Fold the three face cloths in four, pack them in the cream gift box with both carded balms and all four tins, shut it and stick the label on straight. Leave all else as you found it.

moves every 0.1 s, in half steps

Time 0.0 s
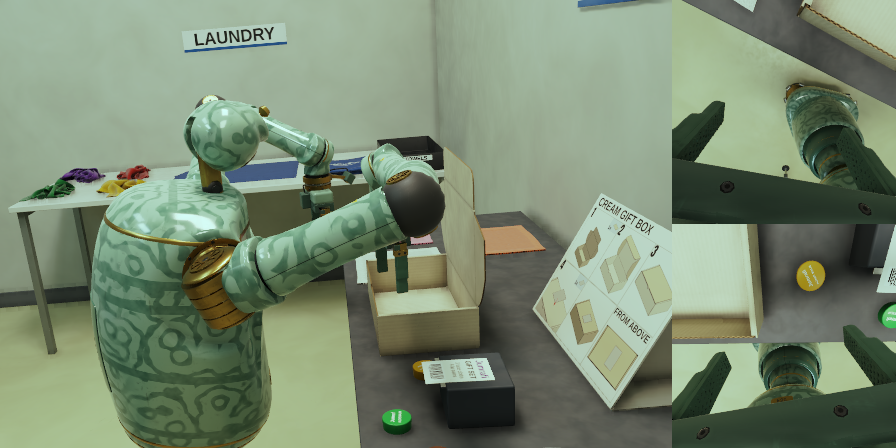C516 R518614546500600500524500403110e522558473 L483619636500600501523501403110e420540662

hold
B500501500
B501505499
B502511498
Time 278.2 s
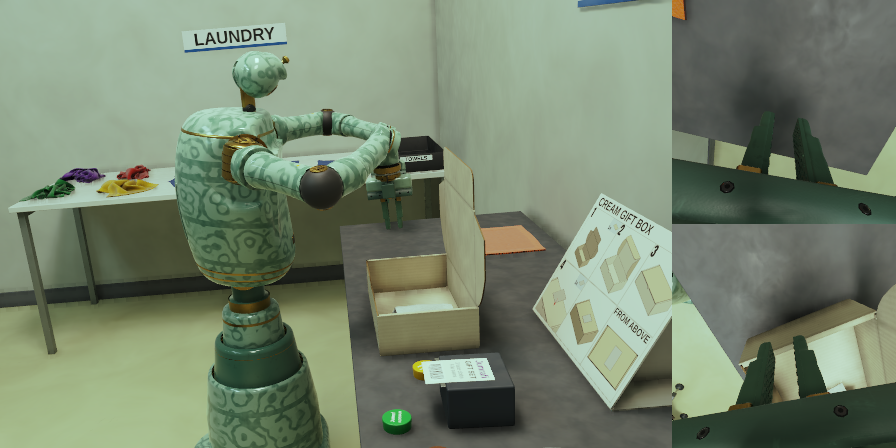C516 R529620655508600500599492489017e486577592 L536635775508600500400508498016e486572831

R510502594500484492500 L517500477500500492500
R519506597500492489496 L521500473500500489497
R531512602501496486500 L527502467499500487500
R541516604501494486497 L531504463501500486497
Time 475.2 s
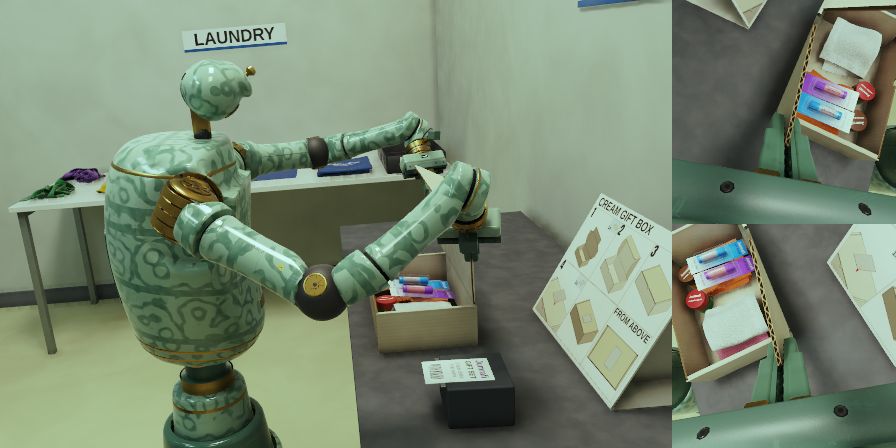C516 R557606548517576562597498475003e486601500 L555606658519576438404502472003e478579716

R488500505500522500500 L487502495500476500500
R487500507501524499500 L486502497500476500500
R487500507501524499500 L487502495499476501500
R487500507501526499500 L486502494499474501500
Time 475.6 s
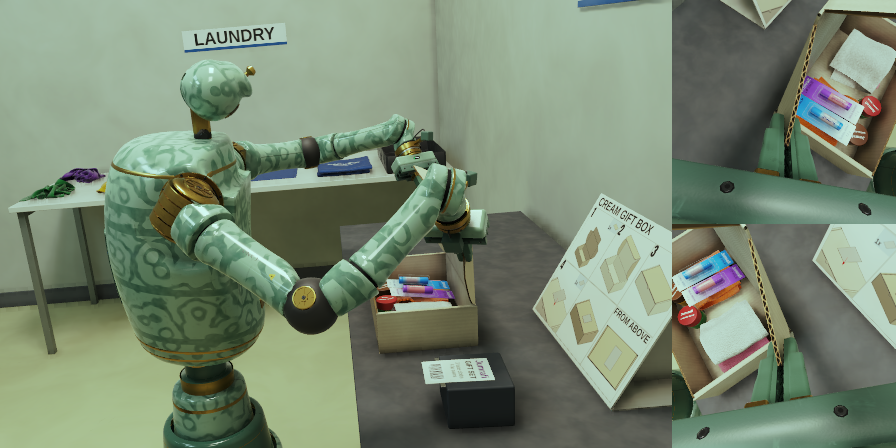C516 R554606549528576559591498459003e481604497 L553606657530576442410503456003e473579721

R486500508501526499500e482518492 L485502492500474500500
R486500508501526499500e483518494 L485502492500474500500
R484500509501528499500e485516492 L485502492500472500500
R485500511501528499500 L486504491499472501500
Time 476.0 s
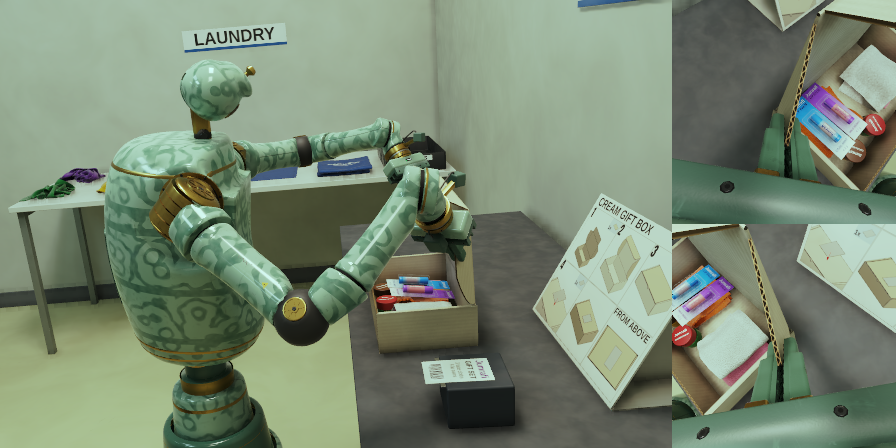C516 R552606551540575553581497442003e477608495 L550606655543575449421504439003e468578724

R485500511501528499500 L486504491499472501500
R487502512500528497500 L486504491500470500500e491490505
R488502511500530497500 L486506488500470500500e496488504
R487502512502530496500 L486506488499470499500
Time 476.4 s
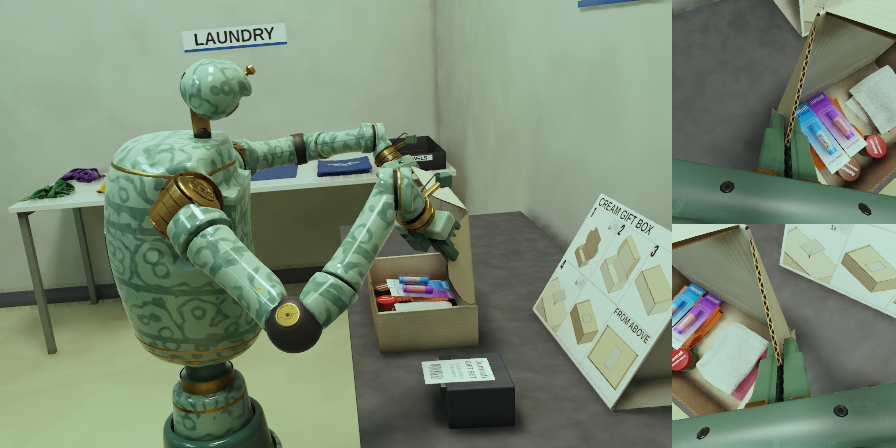C516 R549607553552574543567496426003e474610493 L547606653554573459436504423003e466576726

R485502511502530496500 L486506488499472499500
R487502512502528496500 L488506490499472499500
R487502512502528496500 L488508487497472497500
R488502511502528496500 L488508487497472497500
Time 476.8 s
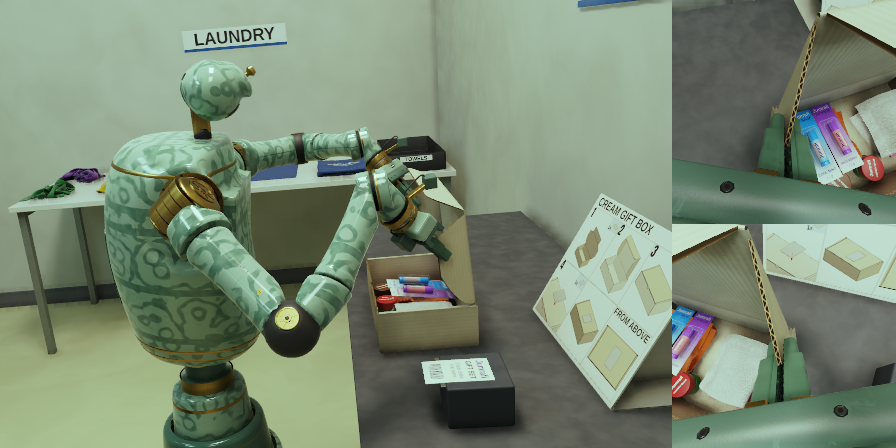C516 R546607555563571532549496413003e473612494 L544607651564571470454505412003e467576725

R490502512502528496500 L491508487497472500500
R492502512503526497500e508510520 L492508488497474500500
R492502512503526497500e510512523 L492508488497474497500
R492502512502526496500 L493506487497474497500
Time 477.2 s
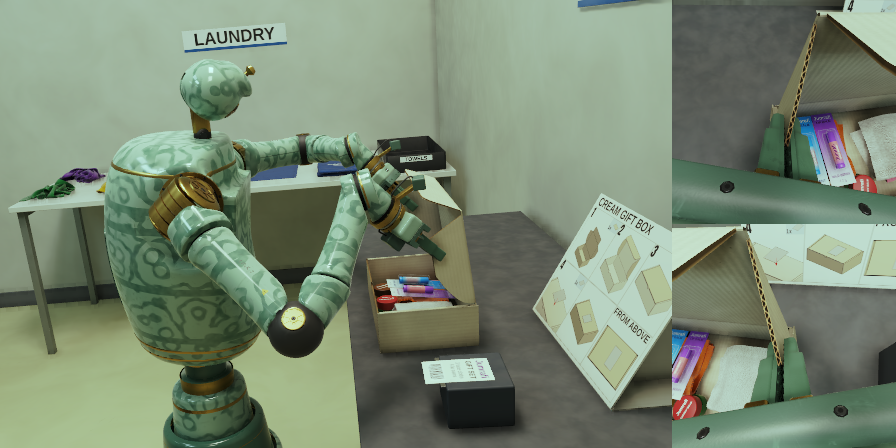C516 R544608558569569521531497405003e475614497 L542607648571568482472504404003e471577722

R494500511502526496500 L495506488496476498500
R495500510504524496500 L498506489496476498500
R495500510504522496500 L498506489497478497500
R495500510502522496500 L498506489497478497500
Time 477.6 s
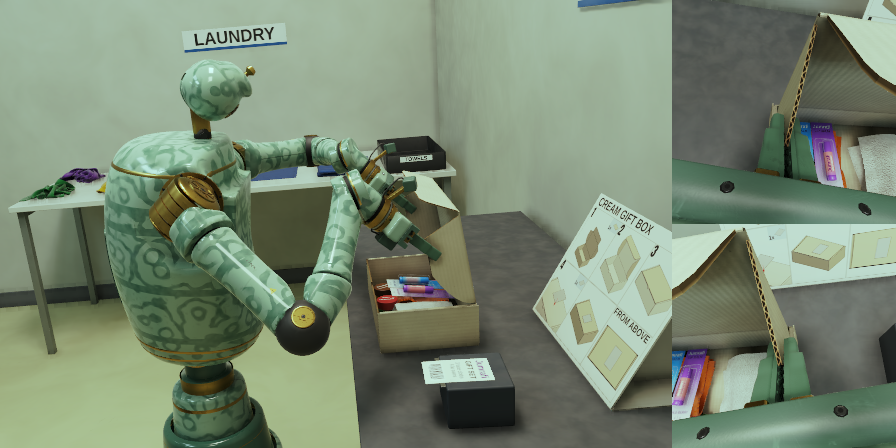C516 R542608560574567510514499401003e477616502 L541608646575566493489502401003e477577717

R495500510502522496500 L498506489497478497500
R495500510504522496500 L498506491497480497500
R495502507504520496500 L498506491497482497500
R495502507502520496500 L498508491497482497500
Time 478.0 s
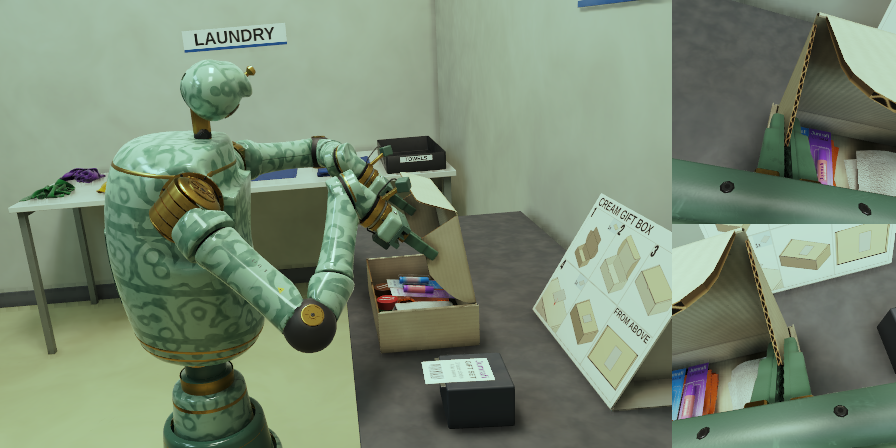C516 R542609562577564500500501400003e479618508 L540608643577564503504500400003e482578712

R497502508502520496500 L498508491497480497500
R497502508503518494500 L498508491497482497500
R497502506503516494500 L499508493497484497500
R497500503500512497500 L499506496499490499500
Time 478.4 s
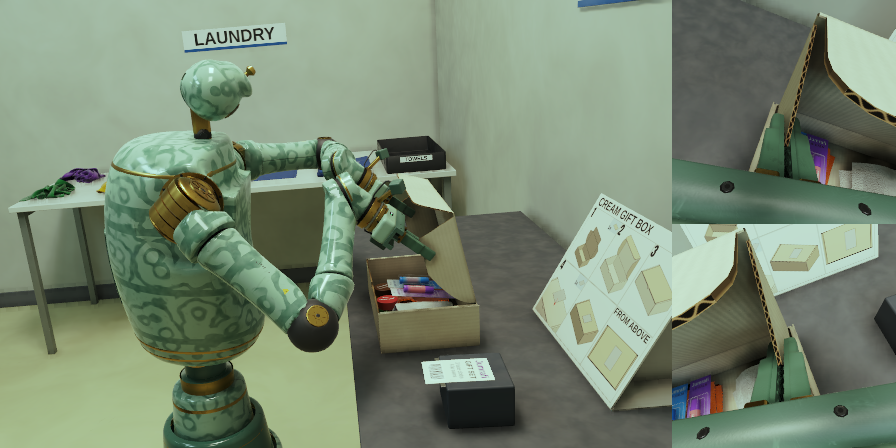C516 R541610564578562492487504401003e480620514 L539609642578562511517497401003e486578707

R499500501500506500500 L501506499
hold
hold
hold
